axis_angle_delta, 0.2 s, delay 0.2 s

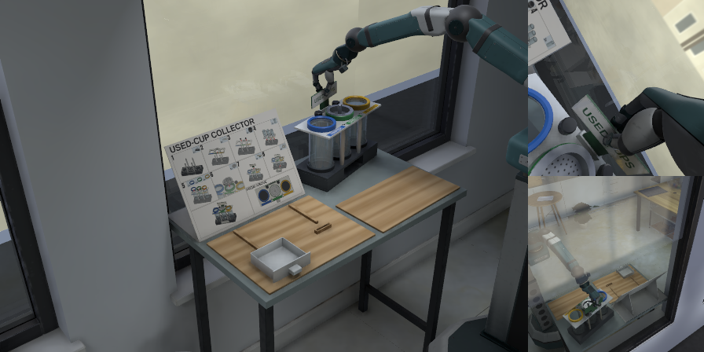R 130 -762 279, -13 -7 -99, 26 -96 3, 0, tips 15 39 124, 21 54 125, 5 52 126. Base. Camera 1608 530 1077, -59 -64 -50, -72 69 -3

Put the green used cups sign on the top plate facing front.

position: 0.0 0.0 -0.2; rotation: 0.01 0.79 -0.61 0.1; thumb: 0.0 -0.1 0.0; index: 0.0 0.1 0.0; middle: 0.0 0.1 0.0
base: 0.0 0.0 0.0
